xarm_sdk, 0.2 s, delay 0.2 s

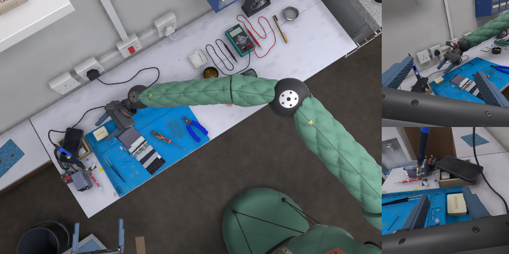R 900 388 837, -5 91 -41, 99 9 7, 60. L 603 493 1033, 86 -50 -7, -48 -76 -43, 110. Camera 603 171 1804, 13 -8 -99, -54 -84 -1
right.set_servo_cartesian([900.4, 387.8, 836.6, 170.4, -65.4, 103.7])
right.set_gripper_position(460)
left.set_servo_cartesian([603.0, 492.7, 1032.5, -99.6, -63.9, -111.4])
left.set_gripper_position(850)

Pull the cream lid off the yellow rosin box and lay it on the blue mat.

right.set_servo_cartesian([917.1, 370.9, 801.5, 179.4, -54.5, 90.8])
left.set_servo_cartesian([602.8, 492.8, 1032.2, -99.6, -63.8, -111.5])
